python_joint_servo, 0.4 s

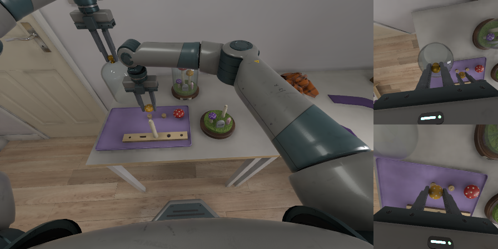R joints 92 -6 -92 73 92 -88 79, 596 161 74, 0 0 -100, 1 -100 0, 45. L joints 108 32 -98 59 -77 99 -152, 747 311 248, 0 -1 -100, 1 -100 1, 27. Torso joints 578. Base. Head -3 52. Camera 132 0 536, 61 -3 -79, -5 -100 0
right.servo_j([1.600, -0.098, -1.606, 1.281, 1.601, -1.538, 1.371])
right.gripper.move(0.045)
left.servo_j([1.890, 0.550, -1.708, 1.037, -1.350, 1.734, -2.649])
left.gripper.move(0.027)
torso.move(0.578)
base.move(0.000, 0.000, 0.000)
head.move(-0.048, 0.909)

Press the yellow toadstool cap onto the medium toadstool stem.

right.servo_j([1.663, 0.130, -1.535, 1.540, 1.659, -1.617, 1.407])
right.gripper.move(0.035)
left.servo_j([1.890, 0.550, -1.707, 1.036, -1.349, 1.736, -2.649])
left.gripper.move(0.000)
